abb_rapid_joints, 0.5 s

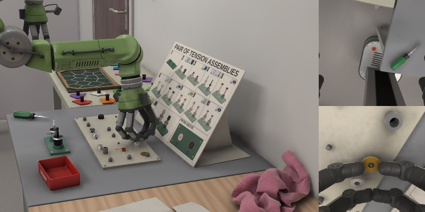R joints -3 28 5 57 135 103 126, 613 -225 20, 10 -22 -97, 90 43 0, 14, tips 18 -15 131, 18 15 131, -18 6 131, -18 -6 131. L joints 0 -51 88 80 110 159 -148, 369 198 201, 0 0 -100, 20 -98 0, 126, tips 18 74 147, 18 -74 147, -18 -74 147, -18 74 147. Torso joints 802. Base. Camera 261 -1535 587, 28 90 -32, 96 -29 2
T_ROB_R: MoveAbsJ [-3.0,28.0,5.2,57.4,135.1,103.0,125.9], vmax, fine, tool0;
T_ROB_R: g_MoveTo 13.9;
T_ROB_R: Set_thumb [18.4,-15.2,131.1];
T_ROB_R: Set_index [18.4,14.7,131.2];
T_ROB_R: Set_middle [-18.4,6.3,130.7];
T_ROB_R: Set_ring [-18.4,-5.6,130.9];
T_ROB_L: MoveAbsJ [0.0,-51.1,88.0,79.7,110.3,158.9,-147.9], vmax, fine, tool0;
T_ROB_L: g_MoveTo 126.1;
T_ROB_L: Set_thumb [18.4,74.0,146.6];
T_ROB_L: Set_index [18.4,-74.1,146.5];
T_ROB_L: Set_middle [-18.4,-74.1,146.5];
T_ROB_L: Set_ring [-18.4,74.1,146.5];
Set_torso [801.5];
Set_base [0.0,0.0,0.0];

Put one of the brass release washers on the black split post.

T_ROB_R: MoveAbsJ [-3.2,23.7,8.9,62.9,131.8,109.7,121.8], vmax, fine, tool0;
T_ROB_R: g_MoveTo 0.0;
T_ROB_R: Set_thumb [18.4,-11.3,129.2];
T_ROB_R: Set_index [18.4,8.7,128.3];
T_ROB_R: Set_middle [-18.4,0.9,127.9];
T_ROB_R: Set_ring [-18.4,-0.1,128.2];
T_ROB_L: MoveAbsJ [0.0,-51.3,88.0,79.8,110.3,158.9,-147.9], vmax, fine, tool0;
Set_base [-0.1,-0.1,0.0];
